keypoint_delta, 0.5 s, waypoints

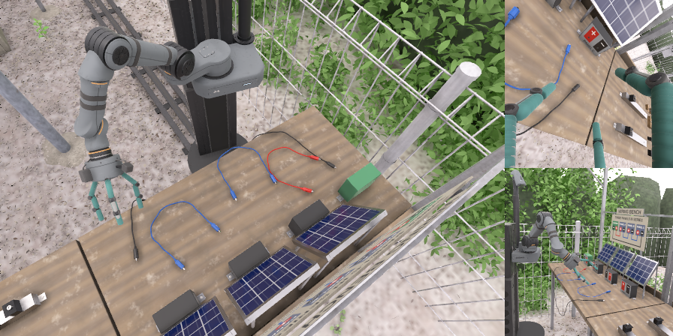R -379 923 301, 23 64 -73, 34 -76 -56, 128. Base. Camera 1093, 4 88 47, 100 -4 0

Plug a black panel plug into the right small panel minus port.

R476514510519501506475497491 B500500500
